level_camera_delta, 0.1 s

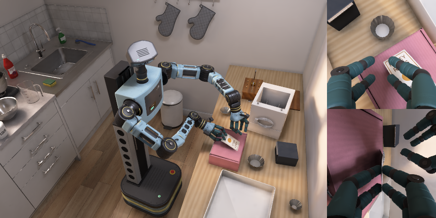R 285 1176 1076, 83 41 -37, 38 -91 -17, 0, tips 19 -5 131, 19 8 130, -19 7 130, -19 -6 130. L 384 1136 1085, 24 91 -33, -82 1 -57, 22, tips 18 19 132, 19 -19 131, -19 -19 131, -19 19 131. Base. Camera 1306, -4 65 76, 100 7 0

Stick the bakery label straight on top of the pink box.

R497513502508500518500t500503498i500494497m500497499r500504499 L487528470506493504501t500500500i500500500m500500500r500501501 B500500500
